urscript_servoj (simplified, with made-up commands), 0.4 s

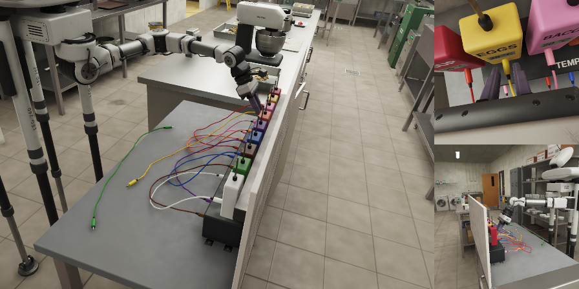R joints -72 96 87 92 97 62 -22, 856 236 172, 55 0 -83, -2 -100 -1, 23. Torso joints 667. Base. Camera 1002 -885 717, -22 81 -55, 95 31 9
servoj([-1.2578, 1.6715, 1.5139, 1.6112, 1.6880, 1.0777, -0.3812])
rq_move(201)
set_torso([0.667])
set_base([0.000, 0.000, 0.0000])

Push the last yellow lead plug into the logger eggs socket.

servoj([-1.3413, 1.6915, 1.4545, 1.7670, 1.6112, 1.1097, -0.3123])
